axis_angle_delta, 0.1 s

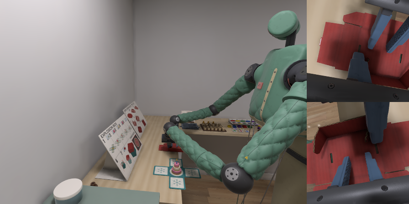R 656 -185 868, 0 58 -82, 100 0 0, 30. L 698 -145 877, 0 -44 -90, -100 0 0, 0. Base. Camera 697 942 1457, 11 -97 -20, -99 -12 0

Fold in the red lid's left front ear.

right position: -0.1 0.0 -0.6; rotation: -0.97 0.06 -0.24 0.4
left position: -0.9 0.0 0.0; rotation: -0.66 0.75 -0.04 0.1
base: 0.0 0.0 0.0
